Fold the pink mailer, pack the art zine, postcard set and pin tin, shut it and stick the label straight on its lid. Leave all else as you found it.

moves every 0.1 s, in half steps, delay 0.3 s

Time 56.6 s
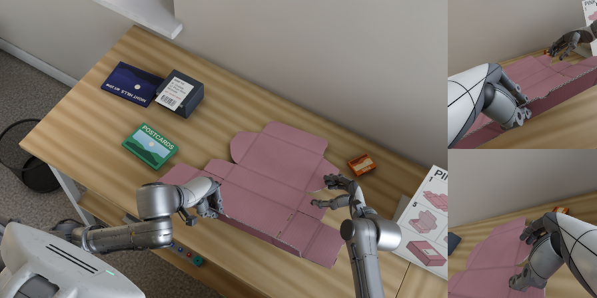C560 R583802391421547539556530577074t511506634i525596635m506596635r489597631e588764264 L506788370539591485450506413000t516463633i524450634m503450632r489451630e405800346

R527514496460538551500 Lt502464482m502508495r501504498
R527516496455540553500 L496498500t501464482
R526516498452538554500 Lt501464482m502507496
R523518498451536551500 Lt501464482r500503498
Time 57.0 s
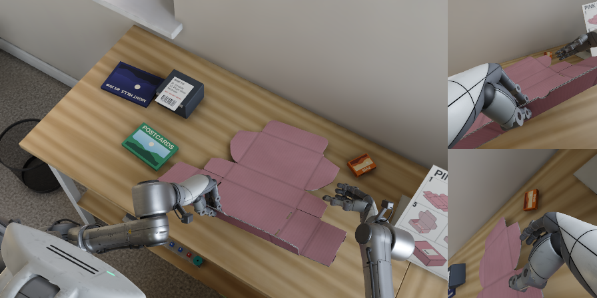C560 R591802390420524556555568549074t511506634i525596635m506596635r489597631e590762264 L506789370540590484450507414000t516463633i524450634m503450632r488451630e405800346

R521516499453534548500 Lt501464482m499506497
R518514500458530543500 Lt501464482m498505498
R513510500465524534500 Lt501464482m498505497
R509506500474516525500 Lt501464482m499506496
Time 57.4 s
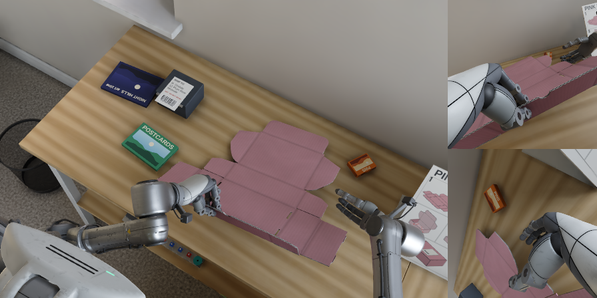C560 R598807390433516572524597502074t511506634i525596635m506596635r489597631e591758271 L506789371540590484450507413000t516463633i524450634m508450632r489450630e405800346

R504502500486508513500 Lt501464482
Lt501464482
Lt501464483r500503499
Lt501464483
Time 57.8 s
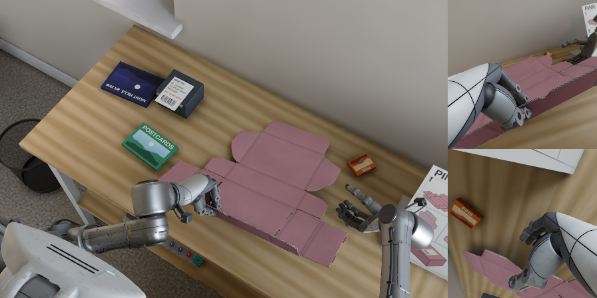C560 R601809391439517577504598481074t511506634i525596635m506596635r489597631e591756277 L506789371540590485450507413000t516463633i524450634m507450632r489450630e405800346

Lt501464483
Lt500464483r500504498
Lt500464483
R496496500 Lt500464483
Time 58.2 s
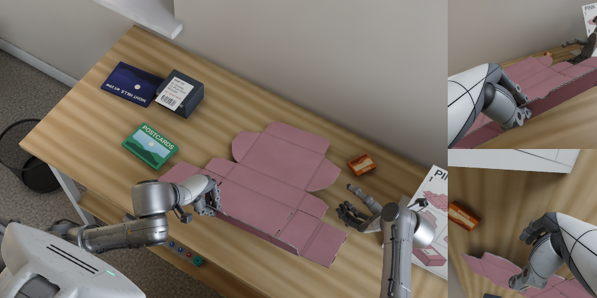C560 R601809391439518577503598480074t511506634i525596635m506596635r489597631e591756277 L506789370540590484450507413000t516463633i524450634m507450632r489450631e405800346

Lt500464483
Lt500464483
Lt500464483
R497498501t500501500i500498500m500499500r500499500 Lt500464483
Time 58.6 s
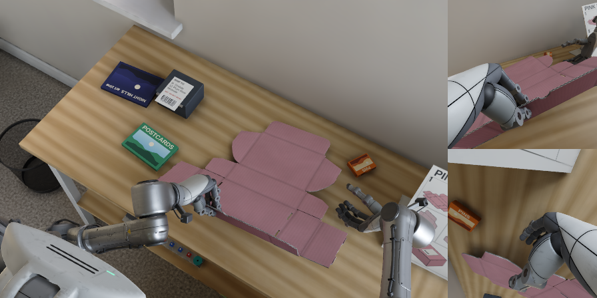C560 R601809391439518577504598481074t511506634i525596635m506596635r489597631e591756277 L506789371540590484450507413000t516463633i524450634m507450632r489450630e405800346

R486494522497494496500t501504500i500495500m500496500r500495500 Lt500464483
R472490555496484494500t501505500i500494500m500495500 Lt500464483
R457494570496486494500t501505500i500494500m500495500r500495500 L496498500t500464483
R448506566497492496500t501504500i500494500m500495500r500495500 Lt500464483
R454512546t501504500i500495500m500495500r500495500 Lt500464483
R468508528499500497500t501504500i500495500m500495500r500495500 Lt500464483
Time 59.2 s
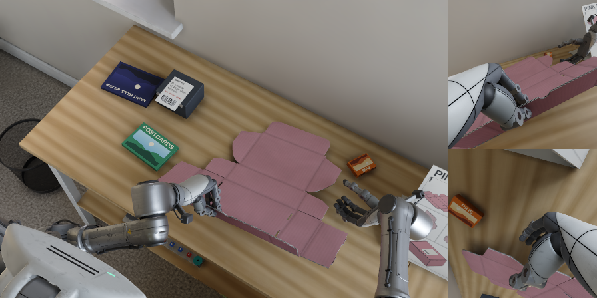C560 R597808398434520573507598480065t512510634i525591635m506592635r489592631e588754289 L506788370540590485450507413000t516463633i524450634m507450632r489450630e405800346

R479506514t501504500i500495500m500495500r500495500 Lt500464483
R487502507t501504500i500495500m500495500r500495500 Lt500464482i492526484
R494500504t501504500i500496500m500495500r500495500 Lt500464482
Rt501504500i500496500m500495500r500495500 Lt500464483
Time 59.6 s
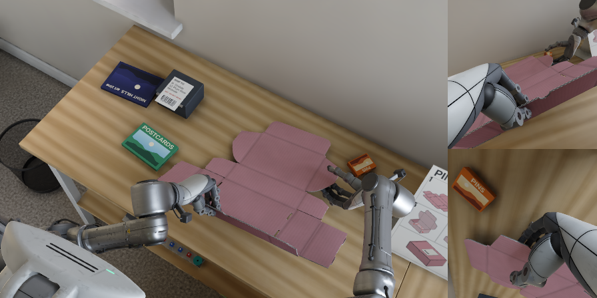C560 R588811408433522571509597479052t513516634i525583635m506585635r489585631e584755296 L506788370540590485450507413000t516463633i524450634m507450632r489450630e405800346

Rt501504500i500496500m500495500r500495500 Lt499464483
R496498498t501504500i500496500m500495500r500495500 Lt499464482
R497500496t501504500i500496500m500495500r500495500 Lt499464482
Rt501504500i500496500m500495500r500495500 Lt499464482
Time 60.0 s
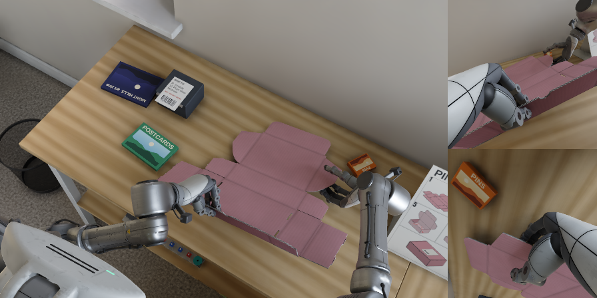C560 R588812408433522571510597478043t514520634i525578635m506579635r489580631e583755297 L506788370540590484450507413000t516463633i524450634m507450632r489450630e405800346

Ri500496500m500495500r500495500 Lt499465483
R498498499t501503500i500496500m500495500r500495500 Lt499465483
Rt501503500i500496500m500495500r500495500 Lt499465483
Rt501504500i500496500m500495500r500495500 Lt499465483
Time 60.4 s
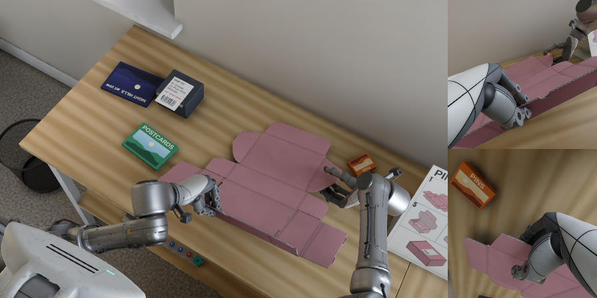C560 R588812408433522571510597478032t514525634i525573635m506573635r489573631e583756297 L506788370540590484450507413000t516463633i524450634m507450632r489450630e405800346

Ri500496500m500495500r500495500 Lt499465483
Rt501504500i500496500m500495500r500495500 L498498499t499465483
R497498496507500499500i500496501m500495500r500495500e501502494 L499516497502502505500t499465483
R497500492520502497500t501504500i500496500m500495499r500495500e506516471 L503544495503504513500t499465483m498507496
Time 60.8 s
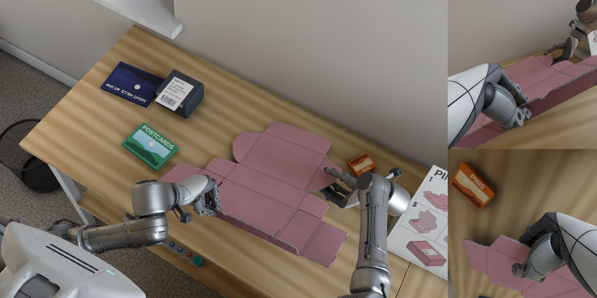C560 R588812408433522571509597478023t515529634i525568635m506567635r489567631e583756297 L506788370540590484450507413000t516463633i524450634m507450632r489450630e405800346

R500502487529502492500t501504501i500494500m500494500r500495500 L505568491504508518500t499465483
R499504484536502491500i500494500m500499500r500495500 L505582489507510522500t499465483
R499504484538500492500t501504500i500494500r500500499 L505584491507508522500t499465483e495498504
R499504484540500491500t501506500i500495500r500501500 L504578493506506519500t498464483e497498505
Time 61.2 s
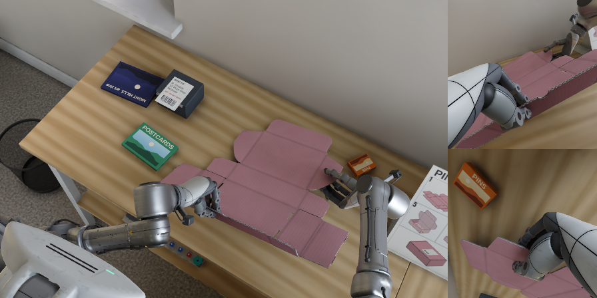C560 R588812408434517573511599487013t516533634i525563636m506561635r489561631e584759290 L506795370534593485448505415000t516463633i524450634m505450632r489450631e404800345

R497506483542502488500t501506500 L502562496503504513500t498464483
R496506482543500486500t501505500i500498499 L499544497501502507500t498464483
R492496480545498483500t501506500 L499526497t498464482
R488486476545496478500t501510497i499492497m500497499r500498499 L496512498t498464482m502508495
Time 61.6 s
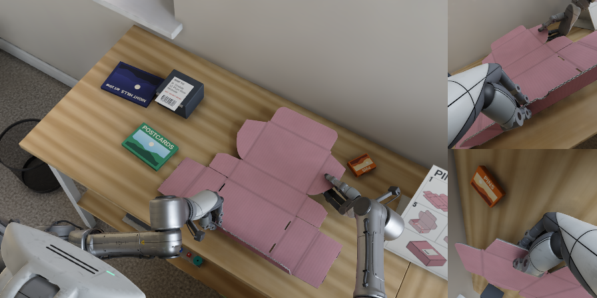C560 R588813404435498576520596519003t517539635i525557636m506561636r489560632e582768280 L507814368518598488443500418000t516464633i524451634m503450632r489450631e402800345

R481466468545492469500t503525489i496481492m500492496r500496498 L496506498t498463482r500502499
R471442460547490461500t505537479i493472487m500488494r500494498 Lt498463482
R466434453547490457500t505539477i490471485r500495498 L496506498501500498500t498463482i492524485
R463442450545488456500t505540477m499490495 L496506498505500496500t497463482
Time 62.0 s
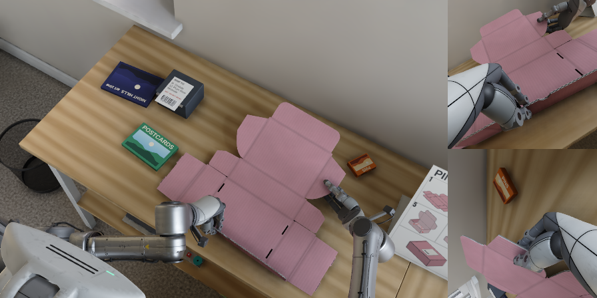C560 R586809399430486570534580550000t517543634i528557636m506558635r489558631e576777270 L507817368517598488442500418000t516464633i524452634m503450632r489451630e402801345

R458454445543488455500t505539477i491471485r500495498 L494506495512498490500t497463482
R456462441542490454500t505539477m499489494 L489508490522498484500t497463482
R453470438541492451500t505539477r500494497 L488510485532500478500t497463482
R451478437538492448500t505539477 L486510484536500474500t497463482e440506451
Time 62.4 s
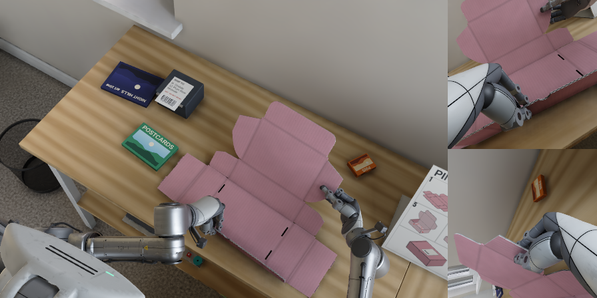C560 R580798390422488562549549572000t518544634i526557636m506558635r489558631e571784257 L507817368519598491442504419000t516464633i524452634m503450632r489451630e399801343

R451490434535494446500t505540477 L488512485532500476500t496463482e447504455
R449500433535496441500t505540477 L492510489525500481500t496464483e462502460
R449508433533500440500t505540477 L496510495515500488500t496464483e478502473
R451512434533506440500t505540477 L498508499t496464482i492525484e490500488
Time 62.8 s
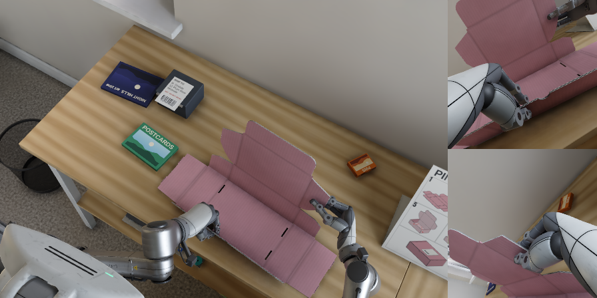C560 R570793374418504557557501582000t517544634i526556636m507557634r488558631e561791244 L505818365536592516446534423000t516464633i524451634m503450632r489450630e388803334

R451524434534512439500t505540477 Lt496464482e497500496
R449538433537516436500t505540477 Lt496464482
R452546440535518440500t505540477 Lt495464482
R459544452531518448500t505540477m499490495 Lt495464482m502508495
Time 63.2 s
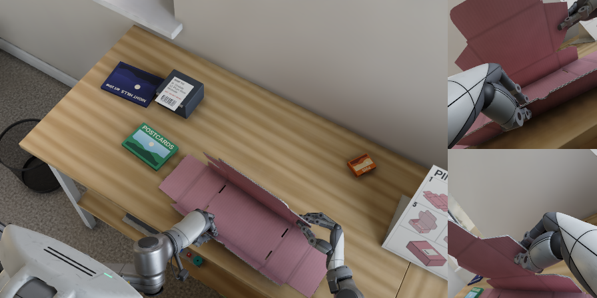C560 R562796362426523563553461576000t517543634i526556636m507557634r488558631e544798232 L505818365540589522447542426000t516464633i524451634m503450632r489450630e385803330

R473532470520512465500t505540477 Lt495463482
R488516487t505540477 Lt495464482m501507496
R505490512487498507500t505540477 L503502504495498502500t495464483i492525484m500504498
R521464538466496523500t505540477e606472473 L505502507488498505500t495464483m500505498
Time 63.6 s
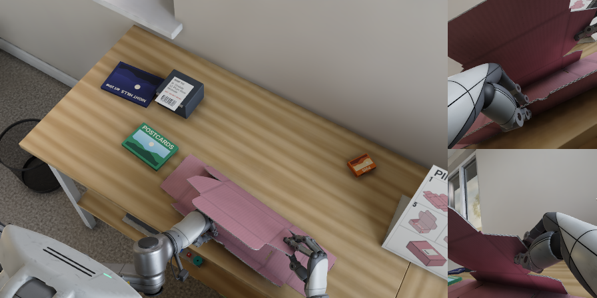C560 R554805351448531579538426555000t517543634i526556636m507557635r488557631e520803228 L505818365540589522447542426000t516464632i524451634m505450632r489450630e385803330

R532452552455496531500t505540477e652452475 L506500510484500510500t494464483m501507497
R535454558450498535500t505540477e623462514 L509500514479500514500t494464483m500505498
R536462561450500537500t505540477e573486560 L510502516476500517500t494463482m499504498
R540470570445500537500t505540477e559494591 L509504518473500518500t494463483m499502499
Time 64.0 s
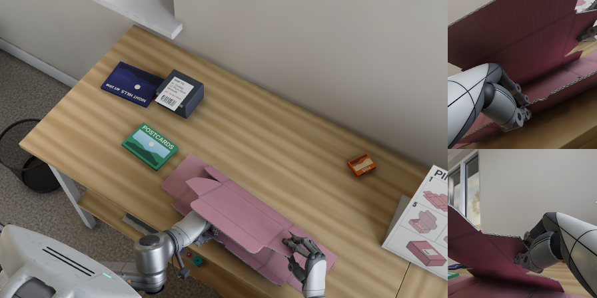C560 R558800356442539571545442568000t517543634i526555636m507557635r488557631e539798225 L505818366537592516446535423000t516464633i524452634m507450632r489450630e388803333

R551482585438500542500t505540477 L511506519471500521500t494463482m499503498
R557492590434502545500t505540476 L511506519471500521500t494463483m500504498
R552498583439502541500t505540476 L507506513479500514500t494463482
R538502562454502528500t505540476 L504508506489500508500t494463482
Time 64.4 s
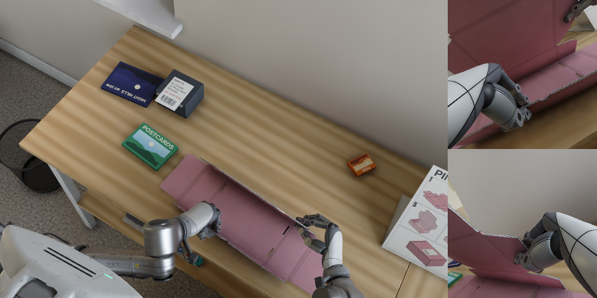C560 R565795368430544556553480582000t517543634i526555636m507557635r488558631e556794243 L507818368527596501443516419000t516464633i524452634m506450632r489450630e398802342

R516498531475502514500t505540477 L499508502t494463483m499503499
Rt505541477 Lt494463482
Rt505541477 Lt494463482
Rt505541477 Lt494463482m500504497
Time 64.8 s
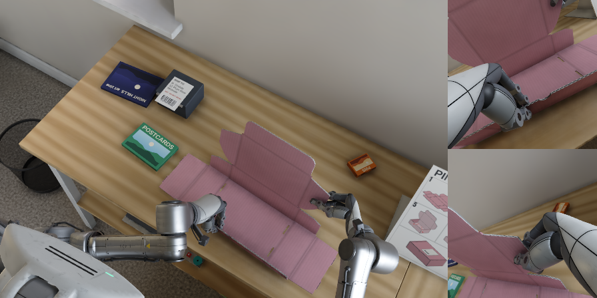C560 R575794383418541540553526581000t517543634i526555636m507557635r488557630e569785262 L508818370518598488443501418000t516464633i524452634m507450632r489450630e403801345

Rt505541477 Lt494463482m500505497
Rt505541477 Lt494463482m500504498
R497502501t505541477 Lt494463482
Rt505541477 Lt494463482m499503499
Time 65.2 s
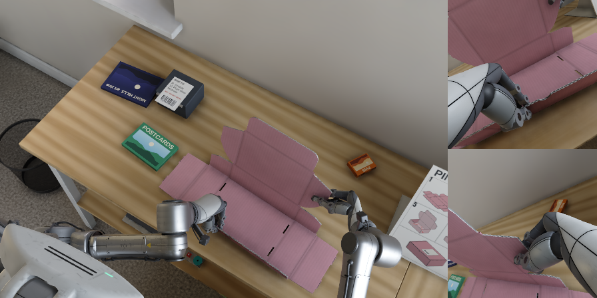C560 R575794383418542540553527580000t517543634i526555636m507557635r488557630e569785262 L508818370518598489443501418000t516464633i524452634m506450632r489450630e403801345

R497500501t505541477 Lt494463482
Rt505541477 Lt494463482m500504498
Rt505541477 Lt494463482
Rt503535482i494478489m498492495 Lt494463482
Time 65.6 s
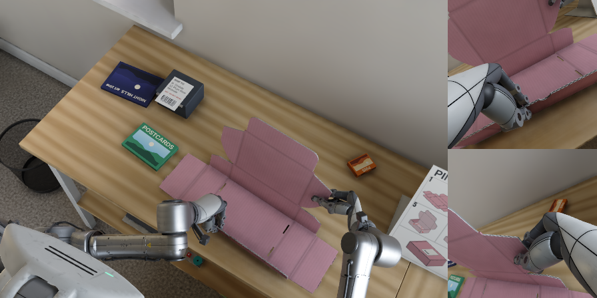C560 R575794383418542540553527580000t517543634i526555636m507557635r488557630e568785262 L508818370518598489443501418000t516464633i524452634m506450632r489450630e403801345

Rt502530486i496486494m499494496r501495498 Lt494463482m499503499
Rt497503500i501513502m500518503r501506501 Lt494463482
Rt491462502i503546499m501550498r500537502 Lt494463482
Rt488424487i504573485m500575485r500567491 Lt494463482m500504498
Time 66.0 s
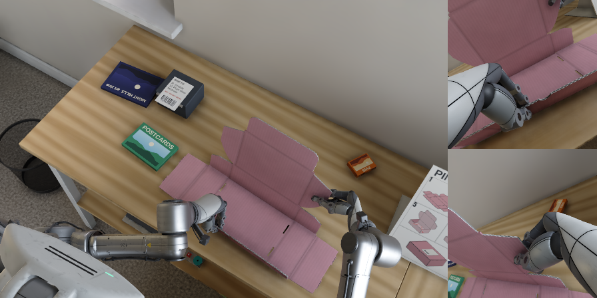C560 R575794383418542540553527580000t517542634i525555636m506557634r488557630e569785262 L508818370518598489443501418000t516464633i524452634m507450632r489450630e403801345

Rt490431485i502571474m499562479r500568481 Lt494463482
Rt495458482i497541478m499532483r500547477 Lt494463482
Rt498483488i496515488 Lt494463482
Ri497504496m500506495 Lt494463482m499503498
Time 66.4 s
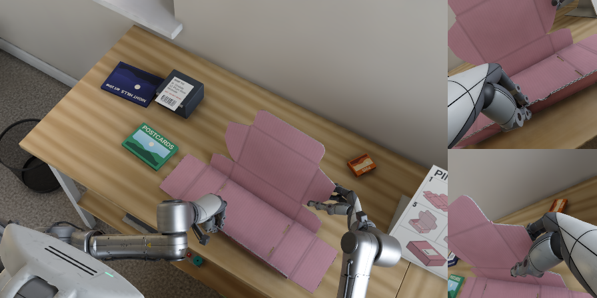C560 R575794383418542540553528580104t509490632i529615630m507620628r489610629e569785262 L508818370518598489443501418000t516464633i524452634m506450632r489450630e403801345

Rt500496496m500505496r500503497 Lt494463482
R505500496t500504503i500498502m500498502r500498502 Lt494463482
R538502479t501512509i500494506m500492507r500494506 Lt494463482m500504498
R567508458t501508508i500491509m500489510r500491509 Lt494463482
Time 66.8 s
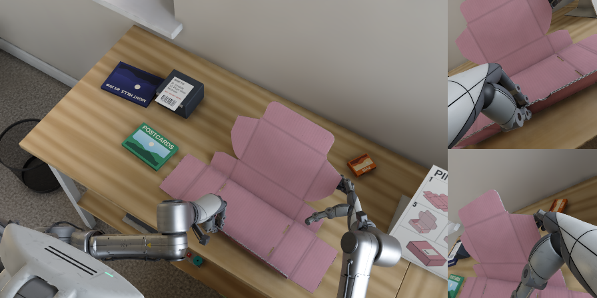C560 R575794383418542540553528580104t506462617i525642612m506641614r489642609e569785262 L508818370518598489443501418000t516464633i524452634m506450632r489450630e403801345

R558512449501502498500t501508505i500490509m500489509r500490509 Lt494463482
R525520443501506494500t501507503i500489509m500489509r500489509 Lt494463482m499503499
R484536418503516486500t501509503i500489508m500489508r500489508e453536408 Lt494463482
R454550389506526479500i500489507m500489507r500489508e404556368 Lt494463482
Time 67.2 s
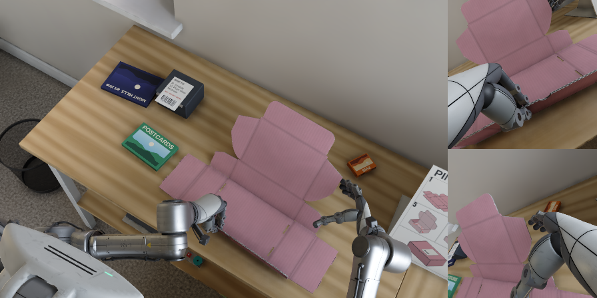C560 R586796376419542540554527580104t507473626i525633621m506631624r489634618e572783257 L508818370518598489443501418000t516464633i524452634m507450632r489450630e403801345

R435560368509532473500i500489507m500489506r500489507e357562348 Lt494463482
R429560362511534470500t500502500m500495503r500494503e323552358 Lt494463482m500504498
R439550383509530473500t500503501i500495503m500496502r500494503e332532389 Lt494463482
R455536416506524480500t501505503i500496502 Lt494463482
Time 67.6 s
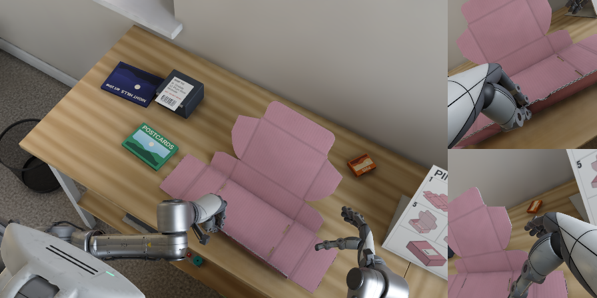C560 R579807354434552555570515570104t508483630i525619631m506617633r489620628e553793231 L508818370518598489443501418000t516464633i524452634m506450632r489450630e403801345

R475522456503512490500 Lt494463482
Rt501505502 Lt494463482
R497502501t500506501i500496501m500498500 Lt494463482
Rt500501501i500499500m501500500 Lt494463482m499503499
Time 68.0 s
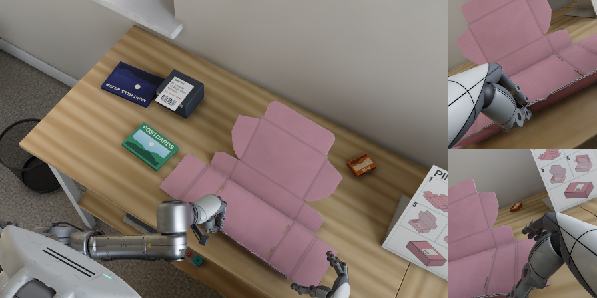C560 R571815335454558567582500557104t508486631i525614634m506613635r489614631e525797214 L508818370518598489443501418000t516464633i524452634m507450632r489450630e403801345

Ri500501500 Lt494463482
Rt500499500m500501500 Lt494463482
Lt494463482m499504498
Lt494463482
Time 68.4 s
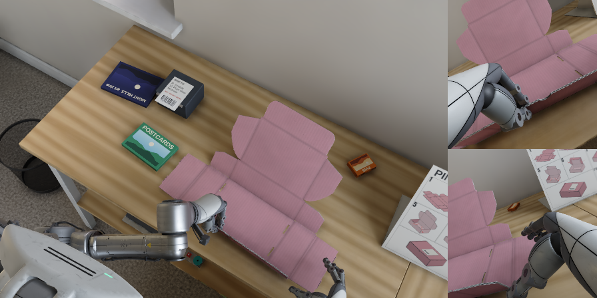C560 R571816335454557567582500557104t509490633i525611635m507612635r489614631e525797213 L508818370518598489443501418000t516464633i524452634m506450632r489450630e403801345

R498496499 Lt494463482
Lt494463482m500505497
Lt494463482
Lt494463482
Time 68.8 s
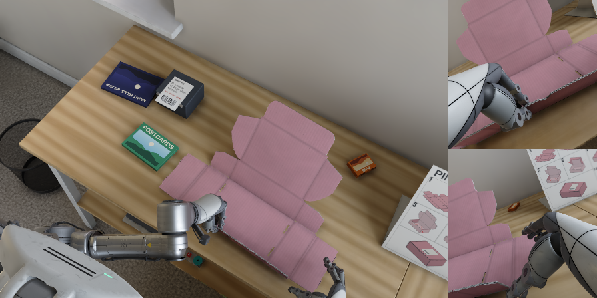C560 R571815335454557567582500557104t509490633i525613635m506613635r489614631e525797213 L508818370518598489443501418000t516464633i524452634m505450632r489450630e403801345

Lt494463482
Lt494463482
R492502503500506500500 L499512502496500503500t494463482
R482512509500514500500 L502516505492500507500t494463482
R478514513500516500500 L503520511489500508500t494462482m500504498
R483508511 L503524511487500507500t505461481i494520489m500506497r500503499
R485504517500504500500e480508517 L503526508490500506500t505460481
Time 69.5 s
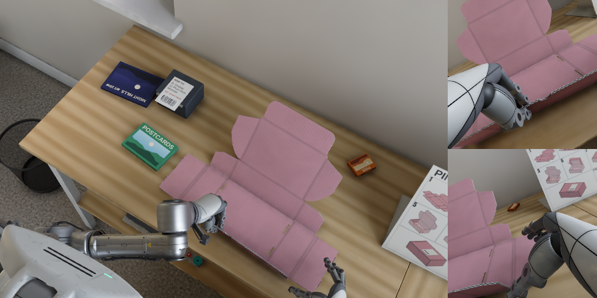C560 R570816335456557569584500554104t509490633i525613635m506613635r489614631e519799216 L509818370516598487443499418000t516465633i524452633m505451632r489450630e404800346

R480502530500504500500e484510523 Lt505460481
R484500544500508500500e490512533 L497524501498500504500t505460481r500503499
R503498551500510500500e501512541 Lt505460481
R515500555500510500500e515512546 Lt505460481
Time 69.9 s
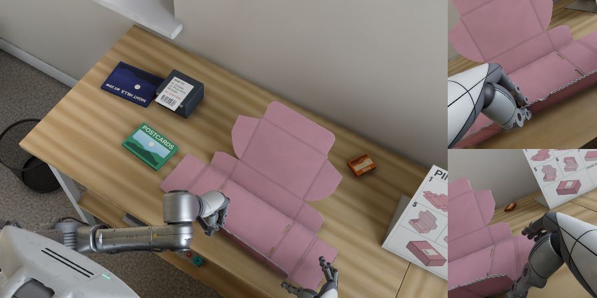C560 R566818339460557572587500548104t509490633i525613635m506613635r489614631e512801221 L510818372513597480443491419000t516465633i523453633m506452631r488451630e407799349

R518500557498510499500e525510544 Lt505460481
R506500559498510499500e525508540 Lt505460481
R485500560e515506537 Lt505460481
R462500557500498500500e515504528 Lt505460481
